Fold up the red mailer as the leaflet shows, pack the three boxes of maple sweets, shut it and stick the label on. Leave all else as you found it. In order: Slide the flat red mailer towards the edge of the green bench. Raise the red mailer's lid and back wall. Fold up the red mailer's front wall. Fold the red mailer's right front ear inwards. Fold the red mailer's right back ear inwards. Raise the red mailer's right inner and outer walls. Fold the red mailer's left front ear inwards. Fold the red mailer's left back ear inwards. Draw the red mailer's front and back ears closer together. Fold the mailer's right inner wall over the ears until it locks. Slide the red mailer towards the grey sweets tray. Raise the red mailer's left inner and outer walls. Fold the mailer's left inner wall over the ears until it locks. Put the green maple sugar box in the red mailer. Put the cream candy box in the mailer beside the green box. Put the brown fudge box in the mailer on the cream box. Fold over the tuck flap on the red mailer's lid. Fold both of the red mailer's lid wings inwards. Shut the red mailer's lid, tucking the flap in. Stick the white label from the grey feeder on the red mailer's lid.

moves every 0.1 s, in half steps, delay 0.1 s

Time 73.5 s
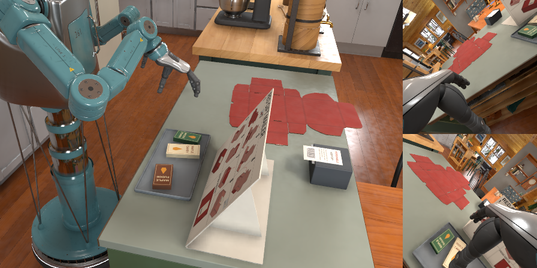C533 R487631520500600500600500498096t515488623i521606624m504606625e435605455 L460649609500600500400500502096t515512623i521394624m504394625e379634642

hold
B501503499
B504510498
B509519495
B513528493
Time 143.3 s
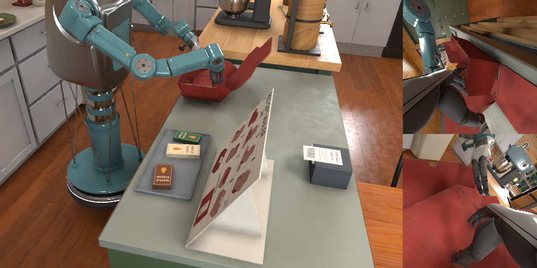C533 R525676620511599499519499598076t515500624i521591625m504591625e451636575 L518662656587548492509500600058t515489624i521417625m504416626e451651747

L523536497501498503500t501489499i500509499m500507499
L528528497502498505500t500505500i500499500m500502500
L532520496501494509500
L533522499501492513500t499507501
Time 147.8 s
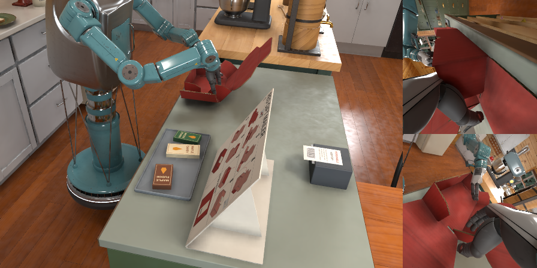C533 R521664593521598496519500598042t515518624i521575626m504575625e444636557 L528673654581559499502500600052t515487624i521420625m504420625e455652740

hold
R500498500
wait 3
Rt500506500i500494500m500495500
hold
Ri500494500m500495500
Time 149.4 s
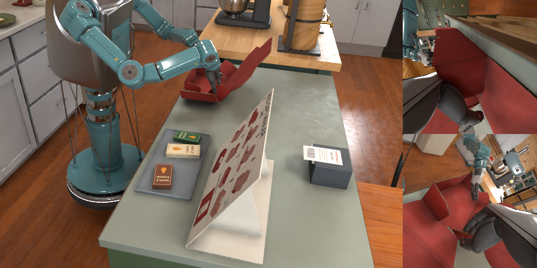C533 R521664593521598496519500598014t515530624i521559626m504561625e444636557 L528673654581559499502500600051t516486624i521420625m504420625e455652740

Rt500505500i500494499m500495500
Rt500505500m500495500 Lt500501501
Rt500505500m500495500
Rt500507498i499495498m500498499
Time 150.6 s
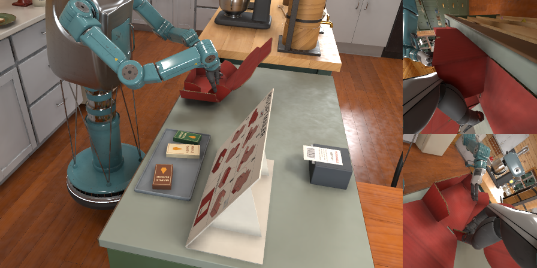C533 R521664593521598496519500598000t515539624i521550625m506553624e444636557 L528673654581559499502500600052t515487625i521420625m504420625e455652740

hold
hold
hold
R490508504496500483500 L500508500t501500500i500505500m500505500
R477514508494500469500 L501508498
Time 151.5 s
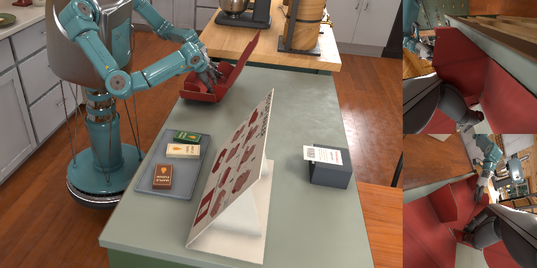C533 R517666595544589492519500598000t515539624i521549625m502552624e431645552 L528673654581559499502500600046t515486625i521426626m504425625e455652740

R480532511493500460500 Li500506500m500505500
R483532510493500465500 Li500506500m500506500
R489522506494500478500 L500508500500502496500i500506500m500506500
Ri497473484m503491495 Li500506500m500506500
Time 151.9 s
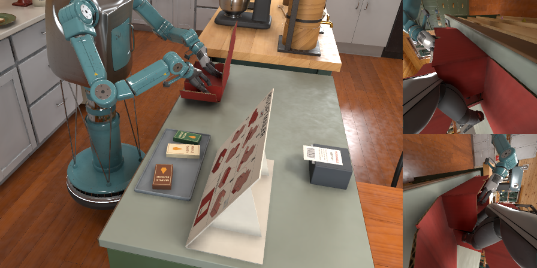C533 R513670597567573487519499598000t515539624i521550625m502551624e417653550 L528673654581559499502500600039t515486625i521433626m504431626e455652740

L500508500500504496500i500506500m500506500
L500508500500504496500i500506500m500506500
L502508501500504496500i500506500m500506500
L500508500500504496500i500506500m500506500
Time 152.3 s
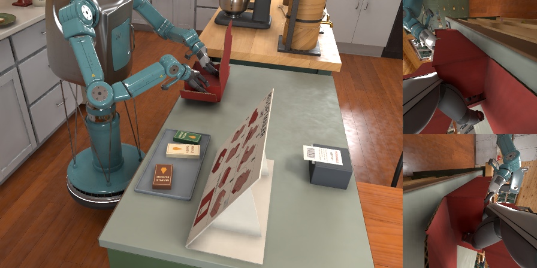C533 R513671597570570486519500598000t515539624i521550625m504551624e415654550 L528673653581559497504500600032t515486625i521440626m504438626e456651740

L501508498500504496500i500506500m500506500
Li500506500m500506500
L502508501500502496500t500495499i500503499m500504499
Lt500485498i500507497m500503498
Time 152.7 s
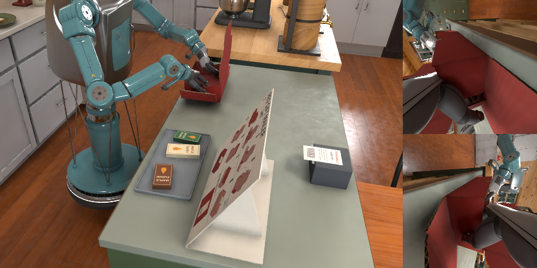C533 R513671597570570486519500598000t515539624i521550625m504551624e415654550 L528673653581559495506500600025t516486625i521447626m504446626e456651741

Lt501472494i499514493m500506496
Lt503463488i498520488m501509494
Lt503468487i498518489m501509494
Rm500492496 Lt504470487i497520489m501511495
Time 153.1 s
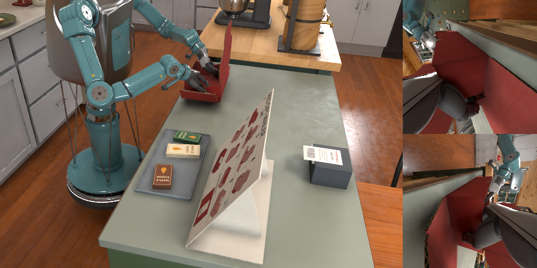C533 R513671597570570486519500598000t515539624i521550625m504551624e415654550 L528673653581559495507500600000t516469622i521456622m504451623e456650741

Lt504470487i497522488m500511496
Lm500512496
Lt505468486
Lt505467485i497521487
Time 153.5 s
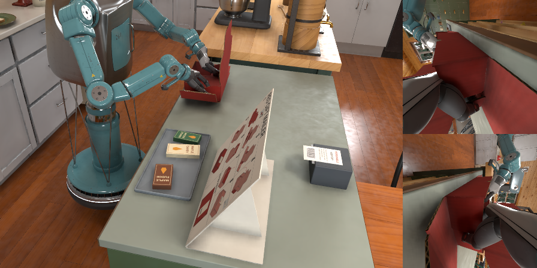C533 R513671597570570486519500598000t515539624i521550625m503551624e415654550 L527673652581559494507500600000t515469623i520458623m505453623e456650741

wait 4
Rt502520492i499485493m501496498
Rt500499500i500499500m500499500
Ri501501500m500501500
Rt501499500i502501500m500501500
R502504501t501499500i501502500m500502500
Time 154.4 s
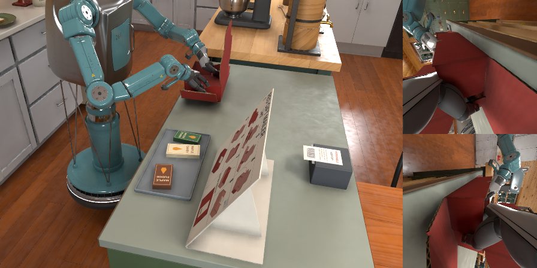C533 R513671597570570486519500598000t514537624i520551626m503552624e415654550 L527673652581558494507500600000t515469623i520458623m506454624e456650741

Rt501498500i501507501m500503500
Rt501493500i501515500m500509501
Rt501486500i500522499m500514501 Lm500510493
Rt500484500i500521498m500517501
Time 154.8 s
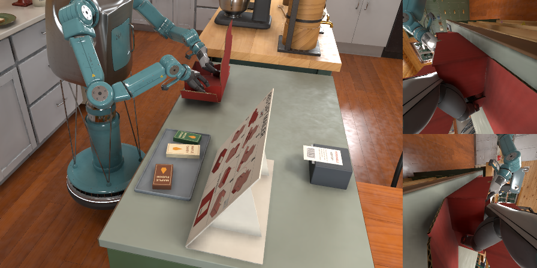C533 R513671597570570486519500598007t515533624i521555627m503556624e415654550 L527673652581558494507500600000t515469623i520458623m506454624e456650741

Rt500483500i500519499m501517500
Rt500483500i500516500m501519500 Li497520487m501509494
Rt500482500i500516500m501519500
Rt500488500i500512500m500514500
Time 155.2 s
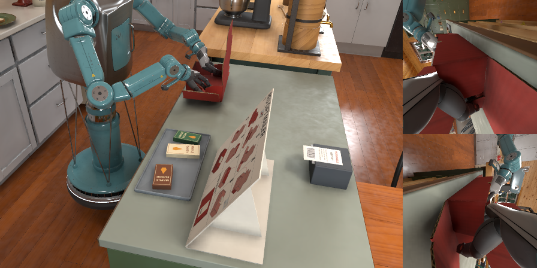C533 R513671597570570486519500598050t515514624i521580625m504578625e415654550 L527673652581559494507500600000t515469623i520458623m504454623e456650741

Rt500492500m500508500
Rt500496500
Rt500497500
R497492501
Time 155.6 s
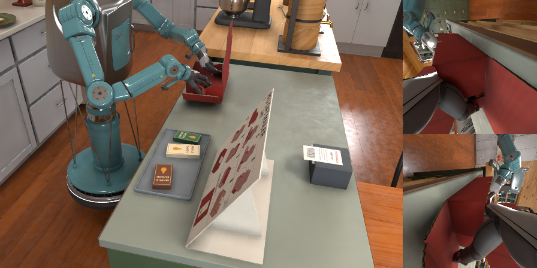C533 R513671597570570486519500598075t515501625i521592625m504592625e415654550 L527673653581558494507500600000t515469623i520458623m505455623e456651741

R493478501t501499499
R491464501t501501500
R490460502
R488450502t500501500
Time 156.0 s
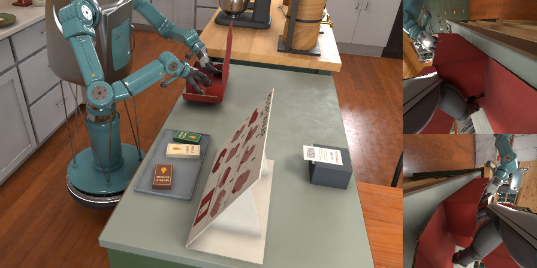C533 R511667598570570486519500598077t515500624i521592625m504592625e416653549 L527673653581558494507500600000t515469623i520458623m505455623e456651741

R486434503t500501500
R486418492507498505500 Lt506467484
R489410469516496513500e526462474
R495422439526496526500e524456469
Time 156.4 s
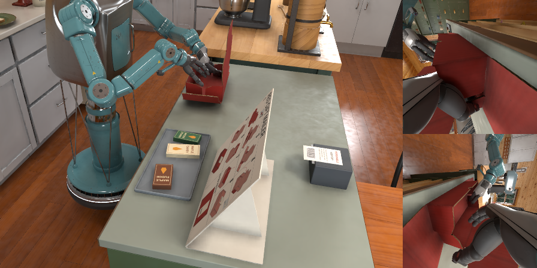C533 R508653598569571488519499598076t515501624i521592625m504592625e419649546 L527673653581558494507500600000t515469623i520458623m505455623e456651741

R505442413536494537500e520452467
R506460394539494536500e511458468
R500472387537496526500
R493486395528496516500
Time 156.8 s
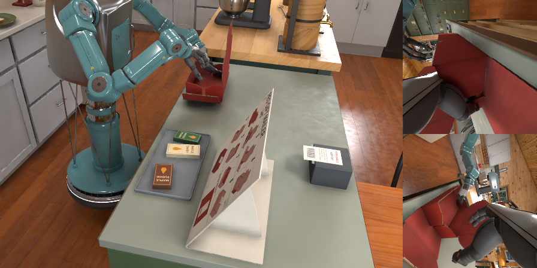C533 R507640581552585509517480596076t515501624i521592625m504592625e423640540 L527673652581558494507500600000t516469623i520458623m505455623e456650741

R491494409519498506500
R492502438511500500500
R497504471
R501502494
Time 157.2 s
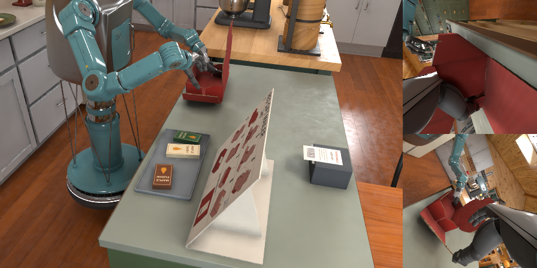C533 R504638563546586524517465592076t515501624i521592625m504592625e420637535 L527673652581558494507500600000t516469622i520458623m505455623e456651741

hold
hold
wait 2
R502502501
hold
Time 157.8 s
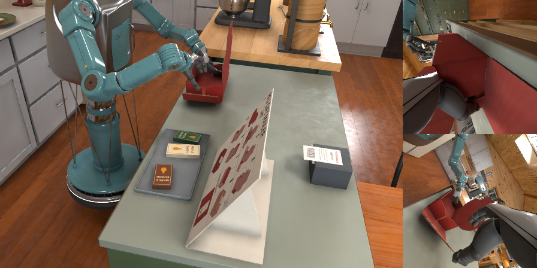C533 R504639562546586523517466592076t515501624i521592625m504592625e419637535 L527673652581558494507500600000t516469622i520458623m505454623e456651741

hold
R503526484 L503508503501500494500
R501552466 L503508503499500491500
R500574450500498500500
R500582444
